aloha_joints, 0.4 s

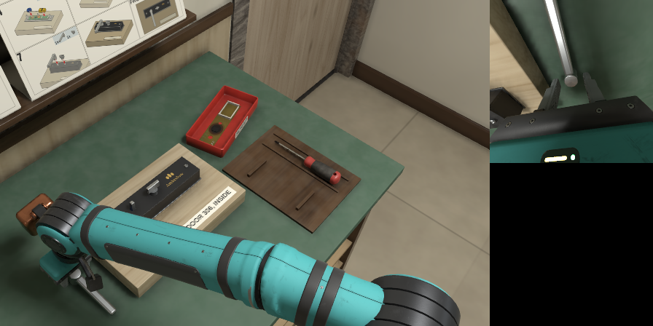R joints -19 15 93 -3 61 15, 802 241 39, 21 2 -98, -9 100 0, 44. Base. Camera 250 427 992, 41 -52 -75, -72 -69 8
[-0.328, 0.256, 1.621, -0.054, 1.059, 0.257, 0.40, 0.000, 0.000, 0.000]

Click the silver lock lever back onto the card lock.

[-0.328, 0.261, 1.640, -0.054, 1.034, 0.259, 0.40, 0.000, 0.000, 0.000]
